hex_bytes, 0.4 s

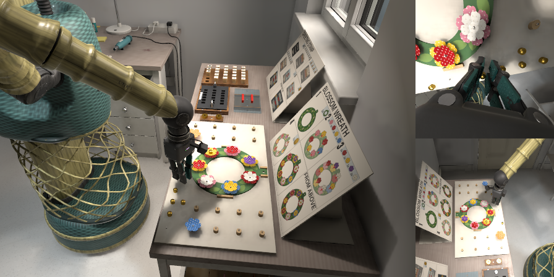R -78 643 645, 0 100 0, -58 0 -81, 13. Camera 694, 0 61 79, 100 0 0

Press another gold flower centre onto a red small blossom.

89358D72E800800800EBF
